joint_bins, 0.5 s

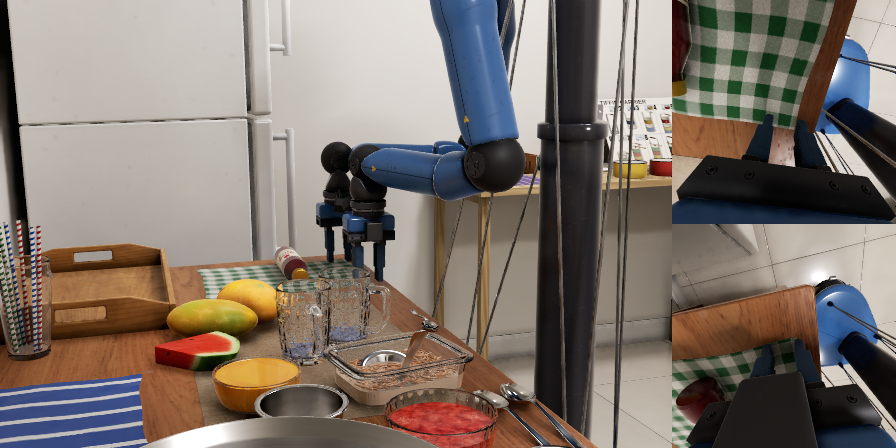R joints -23 -3 96 0 -93 79, 390 -84 773, 0 0 -100, -83 -56 0, 31. L joints -32 -24 116 0 -92 156, 254 110 786, 1 0 -100, -83 -56 -1, 31. Torso joints 716. Base. Camera -227 1547 1176, 35 -92 -18, -94 -35 -2

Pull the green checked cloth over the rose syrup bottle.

128 129 128 128 127 128 84 132 134 114 128 134 122 84 128 128 128 128
